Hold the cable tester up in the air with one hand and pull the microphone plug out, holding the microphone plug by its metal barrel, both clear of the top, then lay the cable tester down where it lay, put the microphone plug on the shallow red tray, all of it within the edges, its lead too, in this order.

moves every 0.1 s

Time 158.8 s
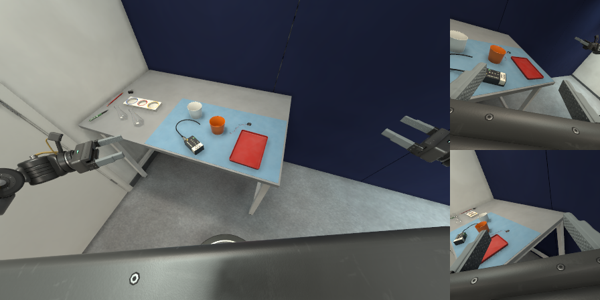C554 R640586343449507586586500551110e643601232 L408603333586509551551476417110e353596232

hold
R500498500 L500498500
R500492500e500492500 L500492500e500492500
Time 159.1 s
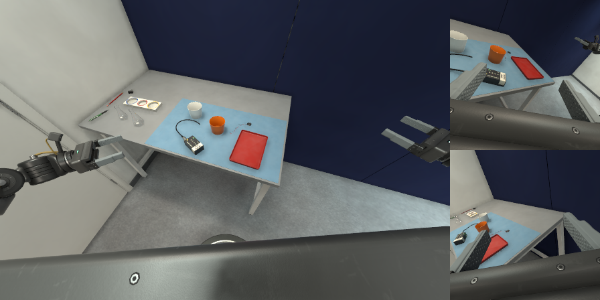C554 R640586343449507586586500551110e643601232 L408603333586509551551476417110e353596232

R500483500e500483500 L500483500e500483500
R500474500e500476500 L500475500e500476500
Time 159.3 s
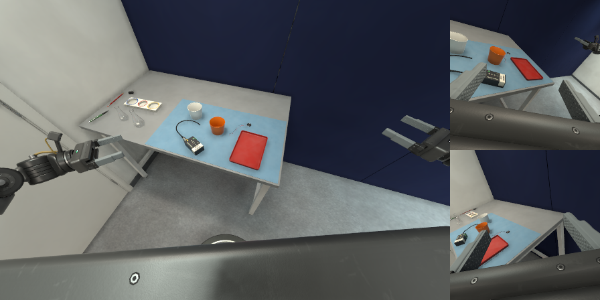C554 R640586343449507586586500551110e643601232 L408603333586509551551476417110e353596232

R500471500e501474501 L500471499e499474500
R500472500e501475501 L500472500e499475500
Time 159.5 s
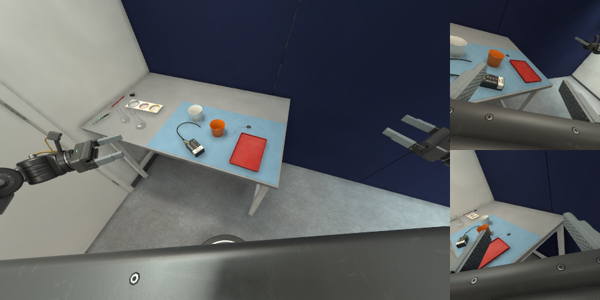C554 R640585343449507586586500551110e643601233 L408602333586509551551476417110e353596232

R500475500e500476500 L500475500e500476500
R500475500e500476500 L500475500e500476500
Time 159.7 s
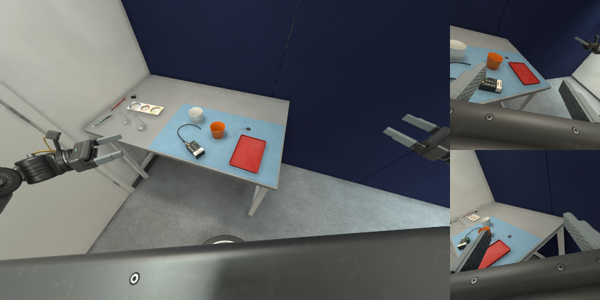C554 R640584343449507586586500551110e643600233 L408602333586509551551476418110e353596233

R500476500e500476500 L500476500e500476500
R500477500e500476500 L500476500e500476500
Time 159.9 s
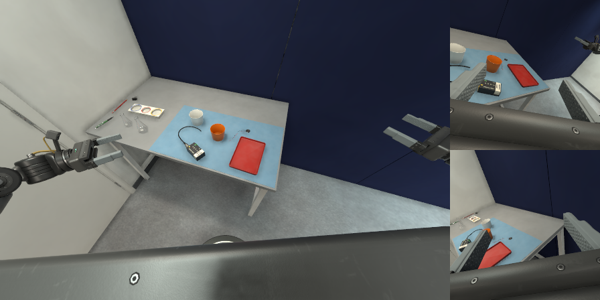C554 R640584343449507586586500551110e644600233 L408601333586509551551476418110e353596232

R500478499e499477499 L500478500e500477500
R500482500e498478499 L500482500e501478500
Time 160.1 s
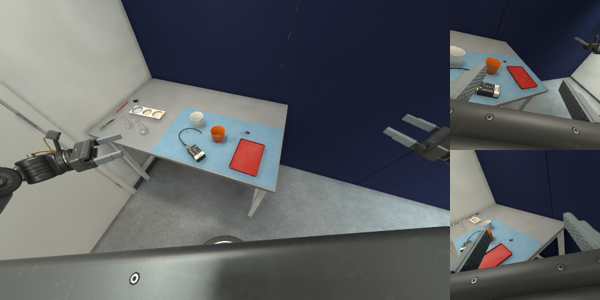C554 R640584343449507586586500551110e643600233 L408602333586509551551476418110e353596233

R500490500e498486499 L500491500e501486500
hold
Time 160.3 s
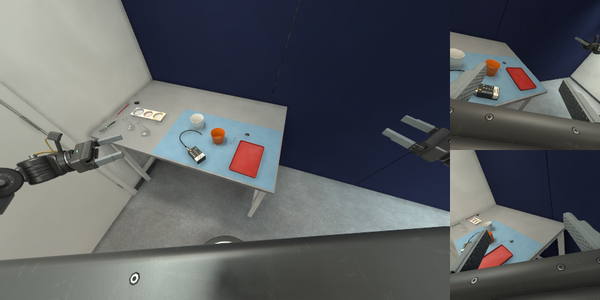C554 R640586343449507586586500551110e643601233 L408603333586509551551476417110e353596233

hold
hold
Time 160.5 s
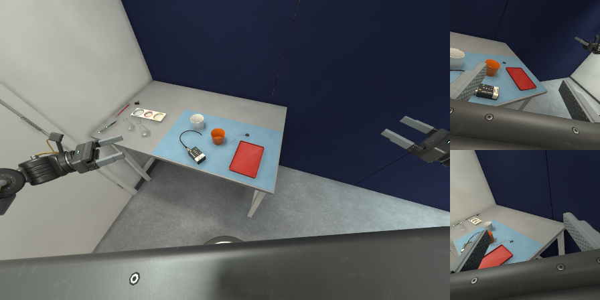C554 R640586343449507586586500551110e643601233 L408604333586509551551476417110e353597233

hold
hold
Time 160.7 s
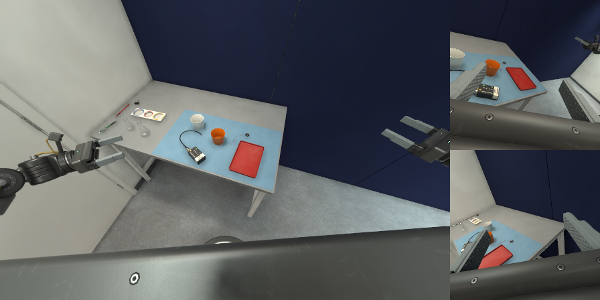C554 R640586343449507586586500551110e643601232 L408604333586509551551476417110e353597232

B507500506
B521500518
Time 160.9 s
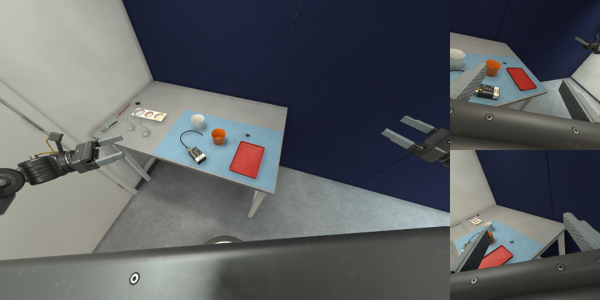C553 R640586343449507586586500551110e643601232 L408603334586509551551477417110e353597234

B538501532
R498502508 L498503506 B548502541
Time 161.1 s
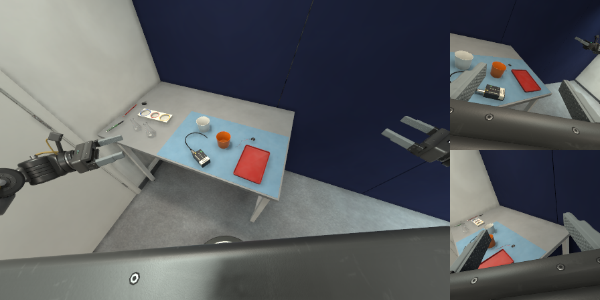C553 R640586343449506586586500551110e643601230 L408603334586509551551477417110e353597235

R497503510 B550502542
B544501535
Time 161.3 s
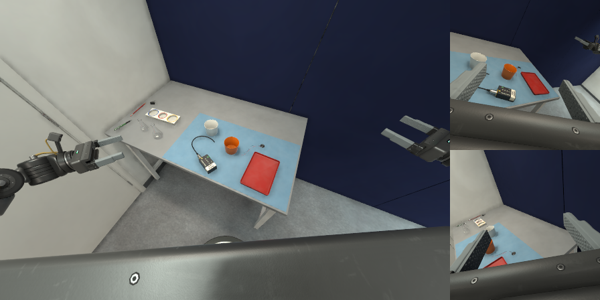C554 R640587342449508586586501551110e643601226 L408604332586509551551476418110e354596229

B531501524
hold
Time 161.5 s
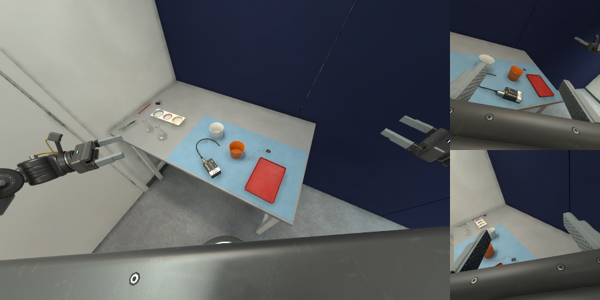C554 R640586342449508586586500551110e644601229 L408604332586509550551476418110e354596230

R503497490 L502496493
hold
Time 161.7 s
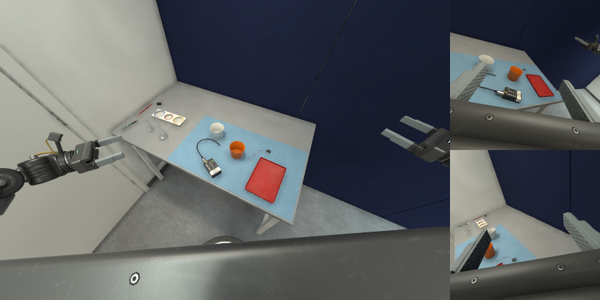C554 R640586343449507586586500551110e643601233 L408603333586509551551476417110e353596233

hold
hold
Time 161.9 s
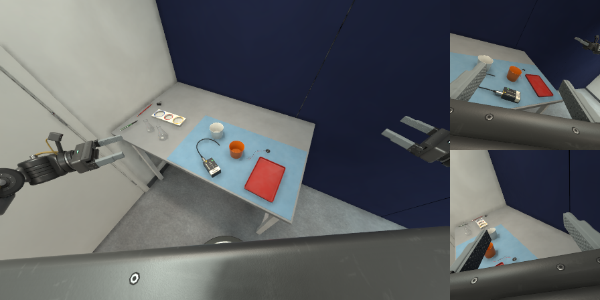C554 R640586343449507586586500551110e643601233 L408603334586509551551476417110e353596233

hold
hold
